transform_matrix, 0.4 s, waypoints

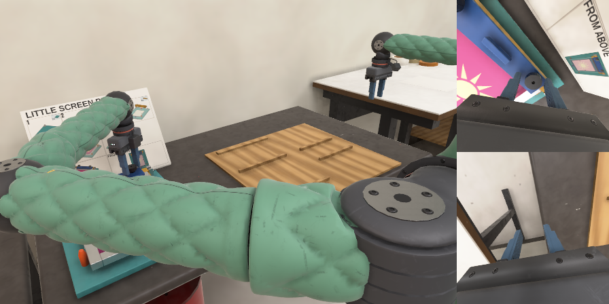R 821 -631 887, 0 0 -100, -7 100 0, 44. L 899 390 817, -1 0 -100, 66 -76 -1, 48. Base. Camera -89 522 1322, 80 -40 -45, -46 -88 -5
right matrix: -0.998 -0.069 -0.001 0.821 -0.069 0.998 0.002 -0.631 0.001 0.002 -1.000 0.887; gripper: 0.044
left matrix: 0.755 0.655 -0.013 0.899 0.655 -0.755 -0.003 0.390 -0.011 -0.006 -1.000 0.817; gripper: 0.048
base: 0.000 0.000 0.000

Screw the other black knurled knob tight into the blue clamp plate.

right matrix: -0.998 -0.069 -0.002 0.822 -0.069 0.998 0.002 -0.631 0.002 0.002 -1.000 0.887
left matrix: 0.756 0.655 -0.012 0.890 0.655 -0.756 -0.003 0.388 -0.011 -0.006 -1.000 0.876
